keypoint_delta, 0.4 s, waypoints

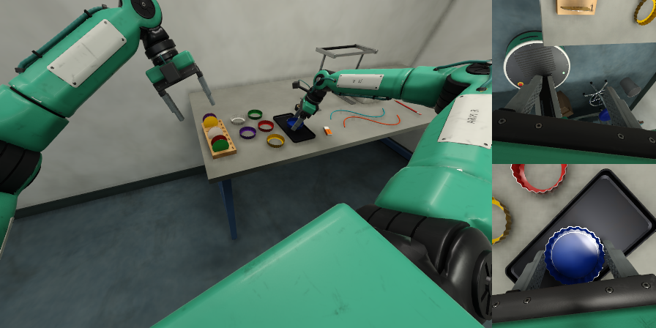R 231 433 675, -35 93 10, 25 -1 97, 79. L -139 225 422, 39 91 -17, 91 -34 25, 88. Camera 466, 0 73 68, 100 0 0

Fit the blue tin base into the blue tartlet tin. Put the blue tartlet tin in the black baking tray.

R497510500501500504498500495 L499500501501500499502500497
